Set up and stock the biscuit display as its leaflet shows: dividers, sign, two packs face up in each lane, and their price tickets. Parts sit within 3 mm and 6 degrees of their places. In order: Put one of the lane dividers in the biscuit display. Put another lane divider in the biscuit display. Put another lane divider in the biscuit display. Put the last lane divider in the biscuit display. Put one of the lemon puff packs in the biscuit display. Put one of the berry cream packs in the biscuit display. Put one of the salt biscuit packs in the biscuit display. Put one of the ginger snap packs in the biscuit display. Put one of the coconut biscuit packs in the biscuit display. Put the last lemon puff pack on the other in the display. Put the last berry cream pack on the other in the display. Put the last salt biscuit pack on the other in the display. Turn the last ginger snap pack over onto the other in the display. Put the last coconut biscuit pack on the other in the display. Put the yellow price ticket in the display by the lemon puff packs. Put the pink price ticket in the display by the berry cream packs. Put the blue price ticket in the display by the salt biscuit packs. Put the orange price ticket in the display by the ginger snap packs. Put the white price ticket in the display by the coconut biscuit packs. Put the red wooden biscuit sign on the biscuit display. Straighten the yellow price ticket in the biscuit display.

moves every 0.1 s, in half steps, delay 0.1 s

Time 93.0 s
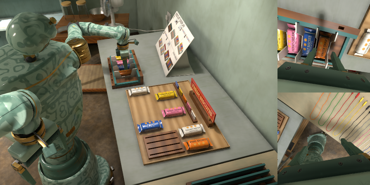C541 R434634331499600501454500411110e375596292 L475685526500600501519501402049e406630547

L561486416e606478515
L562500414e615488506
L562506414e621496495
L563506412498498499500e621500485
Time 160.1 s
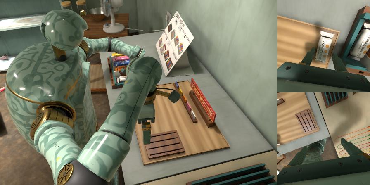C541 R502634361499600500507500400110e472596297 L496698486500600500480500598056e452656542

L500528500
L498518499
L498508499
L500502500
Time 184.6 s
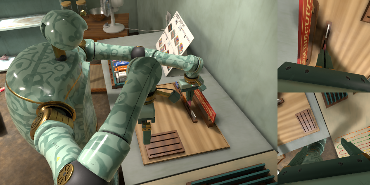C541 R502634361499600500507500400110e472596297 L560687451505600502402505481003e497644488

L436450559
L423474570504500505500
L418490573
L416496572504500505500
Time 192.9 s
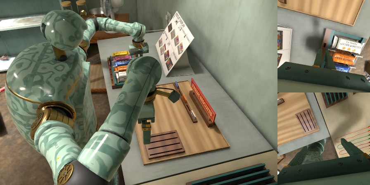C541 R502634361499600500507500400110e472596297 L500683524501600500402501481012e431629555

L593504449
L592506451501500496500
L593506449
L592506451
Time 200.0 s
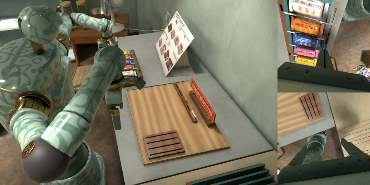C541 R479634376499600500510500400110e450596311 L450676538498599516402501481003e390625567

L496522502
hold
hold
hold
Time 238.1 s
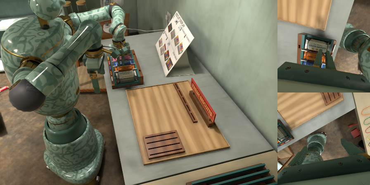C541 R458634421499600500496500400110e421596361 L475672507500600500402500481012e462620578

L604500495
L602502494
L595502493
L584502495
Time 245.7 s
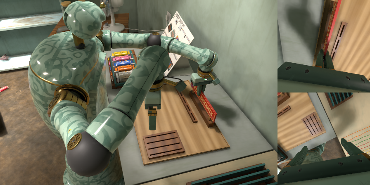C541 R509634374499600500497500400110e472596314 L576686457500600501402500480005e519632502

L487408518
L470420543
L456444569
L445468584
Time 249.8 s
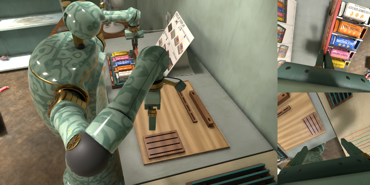C541 R509634374499600501497501400110e472596314 L491673554500600500402500481005e422629574

L499516504
L498512503503500500500
L498510503
L498510503
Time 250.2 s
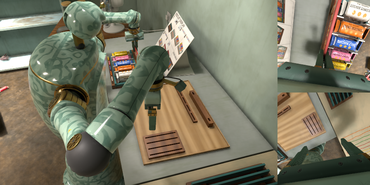C541 R509634374499600500497500400110e472596314 L491677554501600500402501481005e421630574

L499512504e503508500
L499512504
L498512503
L498510503
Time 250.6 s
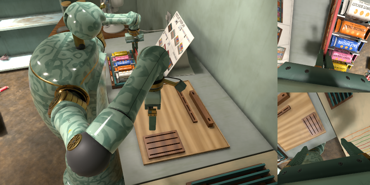C541 R509634374499600501497500400110e472596314 L491679555500600500402500481005e421631573

L498510503
L499512504
L499512504
L498512503
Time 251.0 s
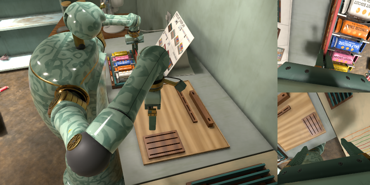C541 R509634374499600500497500400110e472596314 L491682554501600500402500481005e421632573

L498512503
L498512503
L499510504
L498510503
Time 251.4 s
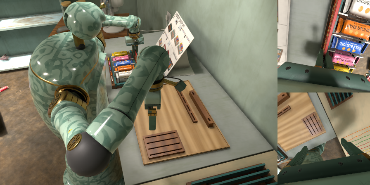C541 R509634374499600500497500400110e472596314 L491684554501600500402501481005e420632573

hold
hold
hold
L499500502500500500500
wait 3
L499500502500500500519
hold
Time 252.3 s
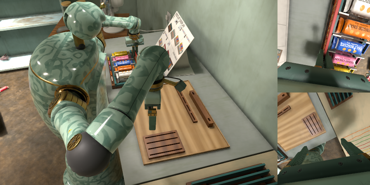C541 R509634374499600500497500400110e472596314 L491685554501600500402501481005e420632573

hold
hold
hold
hold
L500490500
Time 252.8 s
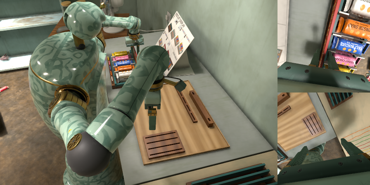C541 R509634374499600500497500400110e472596314 L491685555501600500402501481024e420632573

L499472502502500501500
L499450502
L499430502
L498422499e510482503
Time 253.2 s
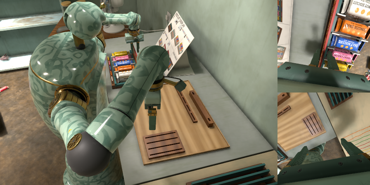C541 R509634374499600500497500400110e472596314 L491677555500600501402501481024e421630573

L498422499e515484504
L500430500e515482504
L500444500499500502500
L500464500
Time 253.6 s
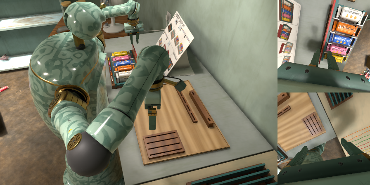C541 R509634374499600500497500400110e472596314 L491661555501600501402501481024e423626574

L500482500
hold
hold
hold
B494501500
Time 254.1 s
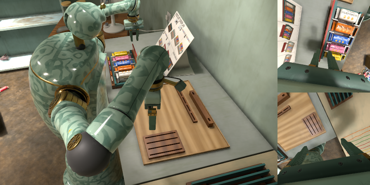C541 R509634374499600500497500400110e472596314 L491658555500600501402500481024e424624574

B483504500
B470508500
B458511500
B450512500
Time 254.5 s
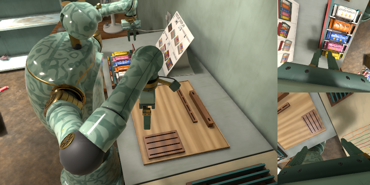C541 R502635376498600501497501400110e465596316 L484658557500600501402500481024e417624576

B444513500
B444514500
B447513500
B453512500
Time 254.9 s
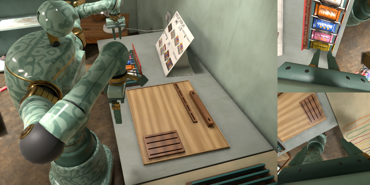C541 R478634383499600500497500400110e442596323 L460658563500600501402500481024e394624583

B461510500
B474506500
B488502500
hold
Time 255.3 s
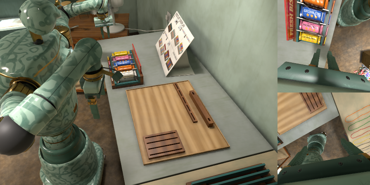C541 R461634388499600500497500400110e425596327 L443658568500600501402501481024e378624587

hold
hold
hold
hold
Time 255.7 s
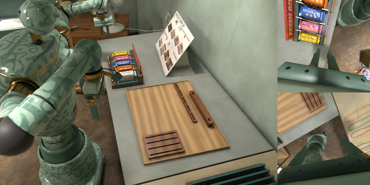C541 R462634388499600500497500400110e424596327 L443658568500600501402500481024e377625588

hold
hold
hold
L498524499500500500490
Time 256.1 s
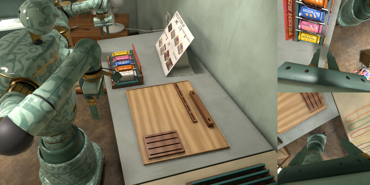C541 R462634388499600500497500400110e425596327 L444658568500600501402500481024e377624588

L498552499
L497576500
L497590500498500499500e484530495
L498592499
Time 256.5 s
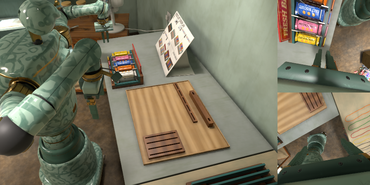C541 R462634388499600500497500400110e425596327 L443668568499600501402500481014e375627587

L498586499
L498568499
L498548499
L499526502e496510499
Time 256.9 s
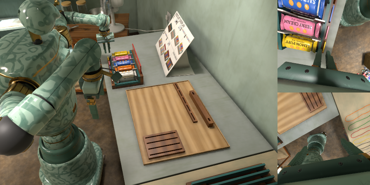C541 R462634388499600500497500400110e425596327 L443687568499600500402499481014e373631587

hold
hold
hold
L498512499
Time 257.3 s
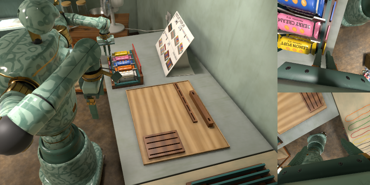C541 R461634388499600500497500400110e424596327 L443690568500600500402500481014e373632586

L497528498
L498532496
L500530497
L500522500501500498500
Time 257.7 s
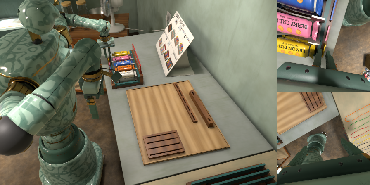C541 R461634388499600500497500400110e424596327 L442695568500600500402500481014e373632586

L500514500
L500508500
hold
hold
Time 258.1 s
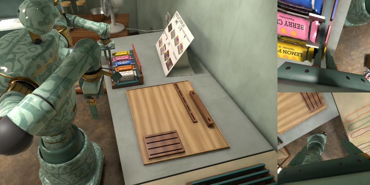C541 R461634388499600500497500400110e424596327 L443699568500600501402500481014e374633587

hold
L500498500500500500486
hold
hold
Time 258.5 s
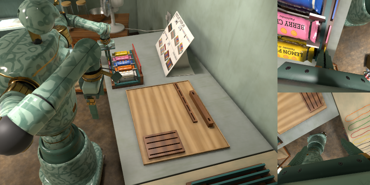C541 R462634388499600500497500400110e424596327 L443699568500600501402500481003e374633587

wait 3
L498500499500500500510
L498500499500500500509
hold
L499498502
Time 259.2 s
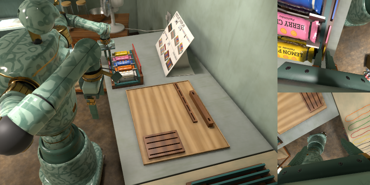C541 R462634388499600500497500400110e424596327 L443699567500600501402500481013e374633587

Le498506499
hold
hold
hold
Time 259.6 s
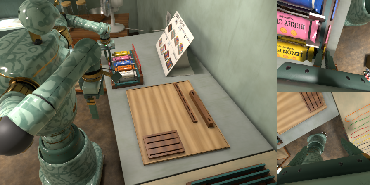C541 R462634388499600500497500400110e425596327 L443699568500600501402500481012e374633586

hold
L500472500
L500442500
L498418499e496488499
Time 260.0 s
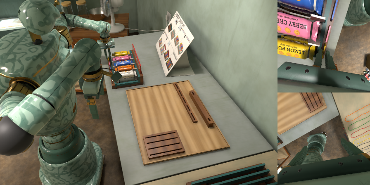C541 R462634388499600500497500400110e425596327 L443694568500600500402500481012e373633586

L498402499e502488501
L498398499e509482502
L498402499500500503500e516476505
L498422499
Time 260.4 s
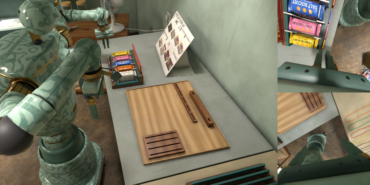C541 R461634388499600500497500400110e425596327 L442674568501600501402501481012e373630586

L500444500
L499472502
L500490500
hold
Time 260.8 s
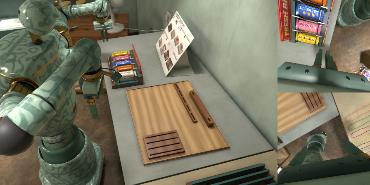C541 R461634388499600500497500400110e425596327 L443664568500600501402500481012e375626587

hold
hold
hold
hold
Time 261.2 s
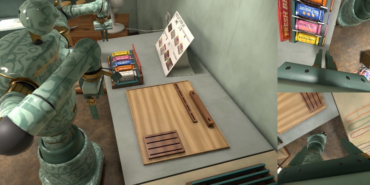C541 R461634388499600500497500400110e425596327 L443664568500600501402500481012e375626587

hold
hold
hold
hold
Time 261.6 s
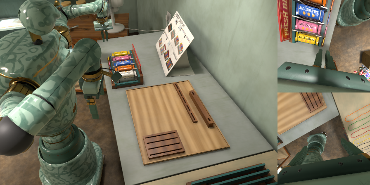C541 R462634388499600500497500400110e425596327 L443664568500600501402500481012e375626587

done
